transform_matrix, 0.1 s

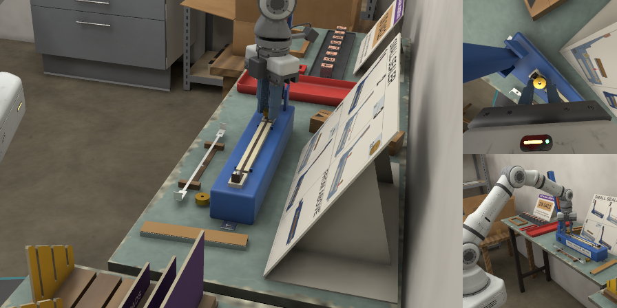R 700 -76 84, 0 1 -100, 51 -86 -1, 25. Base. Camera 506 -1198 592, 10 88 -47, 100 -9 4
matrix: 0.860 0.510 -0.004 0.700 0.510 -0.860 0.005 -0.076 -0.001 -0.007 -1.000 0.084; gripper: 0.025
base: 0.000 0.000 0.000

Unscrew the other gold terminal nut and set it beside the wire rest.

matrix: 0.460 0.888 -0.008 0.703 0.888 -0.460 0.002 -0.078 -0.002 -0.007 -1.000 0.084; gripper: 0.020
